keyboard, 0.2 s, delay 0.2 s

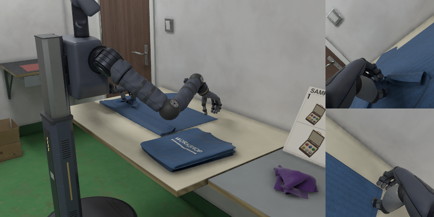R 239 646 1832, 2 100 1, 81 -2 58, 34, tips 15 23 124, 21 71 125, 4 71 125, -12 72 121, -28 74 109. L -203 658 2103, 41 87 29, -70 50 -50, 26, tips 15 -26 124, 21 -67 126, 4 -67 125, -12 -68 121, -28 -70 109. Base. Camera 1489, -1 32 95, 100 2 0

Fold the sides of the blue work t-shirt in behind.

L> d1 w1
